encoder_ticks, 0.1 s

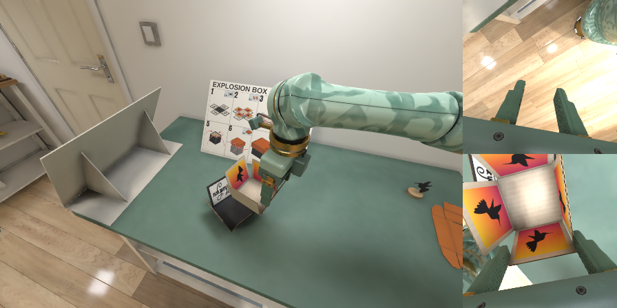R joints 104 32 -88 112 132 -113 67, 438 -107 989, 0 0 -100, 77 -64 0, 84. L joints 70 103 -61 125 129 -105 -8, 322 463 975, 0 0 -100, -91 -42 0, 40. Torso joints 284. Base. Camera 172 0 1326, 75 -1 -66, -1 -100 0
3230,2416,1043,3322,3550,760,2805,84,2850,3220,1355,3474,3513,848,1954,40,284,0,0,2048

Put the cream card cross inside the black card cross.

3238,2324,1032,3250,3535,785,2909,76,2850,3221,1354,3473,3512,850,1953,40,284,0,0,2048
